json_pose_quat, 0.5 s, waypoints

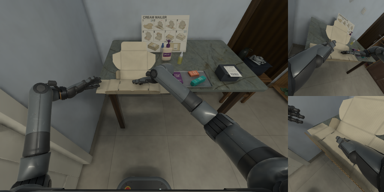R 617 26 785, -41 39 -82, 87 43 -24, 28, tips 58 103 74, 33 143 97, 6 153 101, -22 144 97. L 536 251 874, -11 -91 -40, -99 6 13, 28, tips 57 -103 74, 33 -142 96, 6 -153 102, -22 -141 101. Base. Head 0 50. Camera 124 0 1333, 65 0 -76, 0 -100 0
{"right": {"position": [0.617, 0.026, 0.785], "rotation": [0.294, -0.532, -0.793, -0.049], "gripper": 0.028, "thumb": [0.058, 0.103, 0.074], "index": [0.033, 0.143, 0.097], "middle": [0.006, 0.153, 0.101], "ring": [-0.022, 0.144, 0.097]}, "left": {"position": [0.536, 0.251, 0.874], "rotation": [0.436, 0.599, -0.583, 0.333], "gripper": 0.028, "thumb": [0.057, -0.103, 0.074], "index": [0.033, -0.142, 0.096], "middle": [0.006, -0.153, 0.102], "ring": [-0.022, -0.141, 0.101]}, "base": [0.000, 0.000, 0.000], "head": [0.002, 0.871]}

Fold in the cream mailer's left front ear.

{"right": {"position": [0.610, 0.024, 0.769], "rotation": [0.330, -0.533, -0.779, -0.018], "middle": [0.006, 0.152, 0.102], "ring": [-0.020, 0.125, 0.114]}, "left": {"position": [0.469, 0.230, 0.832], "rotation": [0.452, 0.525, -0.624, 0.362], "ring": [-0.022, -0.144, 0.097]}, "base": [0.000, 0.000, -0.001], "head": [0.002, 0.869]}
